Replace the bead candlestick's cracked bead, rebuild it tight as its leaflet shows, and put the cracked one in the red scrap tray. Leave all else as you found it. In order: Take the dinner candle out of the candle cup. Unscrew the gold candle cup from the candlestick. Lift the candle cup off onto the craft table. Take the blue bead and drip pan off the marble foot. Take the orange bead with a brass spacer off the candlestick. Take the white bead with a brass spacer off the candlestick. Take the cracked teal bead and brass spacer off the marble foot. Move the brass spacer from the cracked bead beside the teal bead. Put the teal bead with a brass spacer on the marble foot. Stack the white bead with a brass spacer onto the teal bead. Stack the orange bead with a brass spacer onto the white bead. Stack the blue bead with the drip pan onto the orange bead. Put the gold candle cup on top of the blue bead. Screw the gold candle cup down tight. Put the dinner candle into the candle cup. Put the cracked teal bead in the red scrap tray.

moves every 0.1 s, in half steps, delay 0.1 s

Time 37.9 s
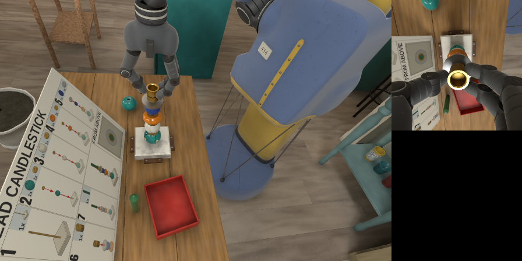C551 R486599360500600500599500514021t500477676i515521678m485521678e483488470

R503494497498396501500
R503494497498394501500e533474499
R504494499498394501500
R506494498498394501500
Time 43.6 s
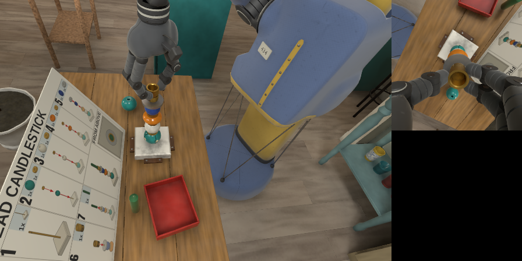C551 R487599360500600500422500438022t500477676i515522677m485522678e470502469

R500496500498404501500e515482506
R500496500500398500500t500514495
R500498500500396500500e520478502
R500496500498396501500
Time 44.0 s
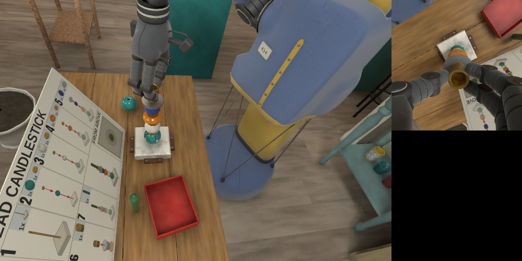C551 R486599360500600500472500404021t500478676i515522677m485521678e474497469

R502496499498398501500e523478502
R500496497500398500500
R500496497500400500500e524478498
R502496499498406501500e513488500
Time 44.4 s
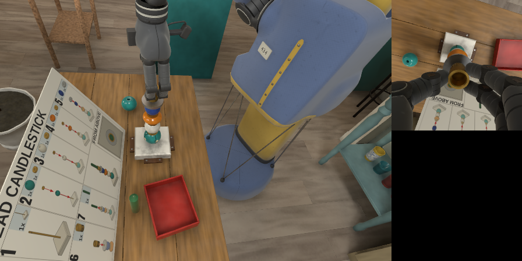C551 R486599360500600500544500410021t500478676i515522677m485521678e478492470

R502496499498408501500
R503496497498404501500
R503496497498400501500
R503496497498400501500e527478496
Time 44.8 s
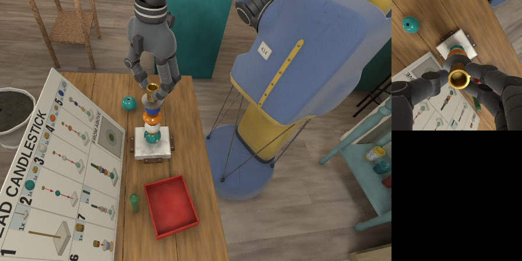C551 R486599360500600500595500467021t500478676i515522677m485521678e483488470

R503496497500398500500
R505496496500398503500
R503496497498398501500e530476496
R503496497498396501500
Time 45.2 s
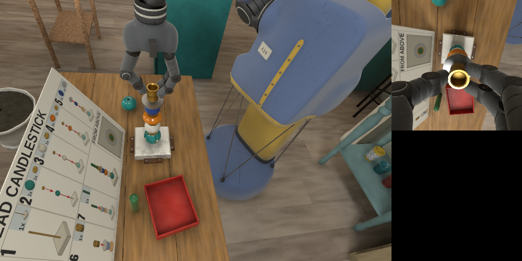C551 R486599359500600500592500539021t500478676i515522677m485521678e490483470

R506496498498394501500
R506496498500392500500e537476495
R504496499500396500500
R504494499498424501500
